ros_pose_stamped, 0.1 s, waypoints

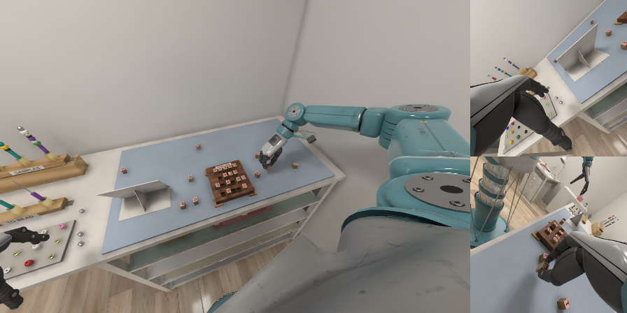R 409 -410 62, 0 1 -100, 13 99 1, 5, tips 15 32 124, 16 60 125, 7 44 69. L 428 256 160, 0 0 -100, -98 20 0, 96, tips 15 12 123, 21 -106 124, 4 -106 125. Base. Head -35 45. Camera 126 -47 551, 58 -41 -71, -57 -82 0
right_pose: {position: {x: 0.4092, y: -0.4095, z: 0.0618}, orientation: {x: 0.064, y: 0.998, z: 0.003, w: 0.000}}
right_gripper: {position: 0.0046}
right_thumb: {thumb_x: 0.0150, thumb_y: 0.0324, thumb_z: 0.1239}
right_index: {index_x: 0.0156, index_y: 0.0598, index_z: 0.1254}
right_middle: {middle_x: 0.0066, middle_y: 0.0442, middle_z: 0.0686}
left_pose: {position: {x: 0.4275, y: 0.2560, z: 0.1605}, orientation: {x: -0.632, y: 0.775, z: 0.002, w: 0.000}}
left_gripper: {position: 0.0960}
left_thumb: {thumb_x: 0.0151, thumb_y: 0.0120, thumb_z: 0.1231}
left_index: {index_x: 0.0212, index_y: -0.1057, index_z: 0.1242}
left_middle: {middle_x: 0.0041, middle_y: -0.1062, middle_z: 0.1253}
base: {forward: 0.0000, left: 0.0000, turn_left: 0.000}
head: {pan: -0.611, tilt: 0.785}

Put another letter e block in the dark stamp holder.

right_pose: {position: {x: 0.4116, y: -0.4015, z: 0.0708}, orientation: {x: 0.110, y: 0.994, z: 0.002, w: -0.001}}
right_gripper: {position: 0.0000}
right_thumb: {thumb_x: 0.0162, thumb_y: 0.0473, thumb_z: 0.1191}
right_index: {index_x: 0.0176, index_y: 0.0456, index_z: 0.1203}
right_middle: {middle_x: 0.0066, middle_y: 0.0440, middle_z: 0.0665}
left_pose: {position: {x: 0.4273, y: 0.2561, z: 0.1609}, orientation: {x: -0.632, y: 0.775, z: 0.002, w: 0.000}}
base: {forward: -0.0002, left: 0.0005, turn_left: 0.000}
head: {pan: -0.609, tilt: 0.785}
